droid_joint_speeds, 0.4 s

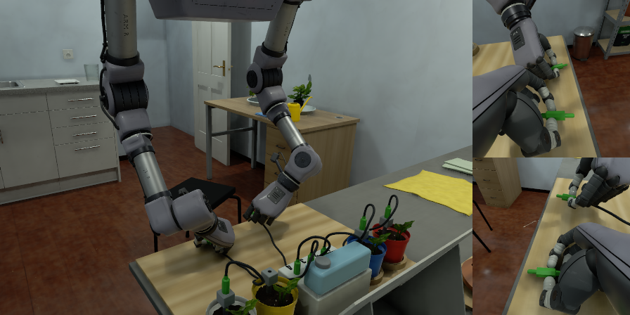R joints -29 -5 70 -149 68 89, 12 -36 10, -51 -5 -86, 13 98 -13, 6, tips 16 30 109, 22 58 110, 5 44 74, -11 40 66, -27 37 59. L joints -35 5 83 -137 71 94, 29 105 50, -47 0 -88, -23 96 12, 2, tips 14 -32 108, 22 -55 110, 5 -45 63, -12 -43 56, -28 -40 51. Torso joints 654. Base. Camera 722 -456 541, -77 55 -32, 58 82 1

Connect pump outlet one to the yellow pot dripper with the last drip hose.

[-0.02, 0.00, 0.03, 0.01, 0.00, -0.01, 1.00, 0.001, 0.019, -0.009, -0.004, -0.018, -0.010, 0.000, 0.000, -0.003, 0.000, -0.001, -0.005, 0.001, 0.000, -0.005, -0.02, 0.01, 0.03, 0.01, 0.00, -0.01, 1.00, 0.000, 0.000, 0.000, 0.000, 0.000, 0.000, 0.000, 0.000, 0.000, 0.000, 0.000, 0.000, 0.000, 0.000, 0.000, 0.000, 0.000, 0.000, 0.000]
